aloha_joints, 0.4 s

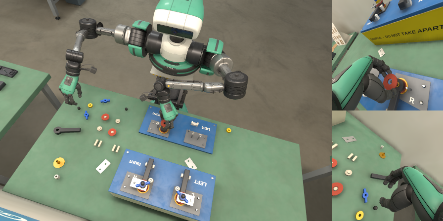R joints 145 94 -119 118 -105 72 -149, 479 -400 153, 1 -1 -100, 100 -9 1, 32, tips 15 23 125, 24 71 126, 6 70 125, -10 40 66, -21 39 60. L joints 124 25 -107 119 79 -100 135, 440 63 98, 2 -1 -100, -71 -70 -1, 37, tips 16 -18 124, 24 -70 126, 6 -70 125, -10 -42 56, -22 -41 51. Torso joints 204. Base. Camera 912 128 990, -52 -8 -85, -27 96 8
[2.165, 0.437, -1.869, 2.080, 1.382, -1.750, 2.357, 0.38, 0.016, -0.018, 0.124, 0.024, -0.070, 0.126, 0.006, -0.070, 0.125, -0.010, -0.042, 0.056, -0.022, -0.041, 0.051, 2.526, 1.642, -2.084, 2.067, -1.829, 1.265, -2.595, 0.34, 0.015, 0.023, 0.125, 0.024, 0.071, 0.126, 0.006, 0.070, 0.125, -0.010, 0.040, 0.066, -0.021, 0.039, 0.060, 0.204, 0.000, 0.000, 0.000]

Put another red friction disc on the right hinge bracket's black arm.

[2.113, 0.471, -1.906, 2.120, 1.299, -1.689, 2.409, 0.23, 0.017, -0.031, 0.122, 0.023, -0.063, 0.124, 0.006, -0.064, 0.123, -0.010, -0.042, 0.056, -0.021, -0.041, 0.052, 2.526, 1.642, -2.084, 2.067, -1.829, 1.265, -2.594, 0.34, 0.015, 0.023, 0.125, 0.024, 0.071, 0.126, 0.006, 0.070, 0.125, -0.010, 0.040, 0.065, -0.021, 0.039, 0.060, 0.204, 0.000, 0.000, 0.000]
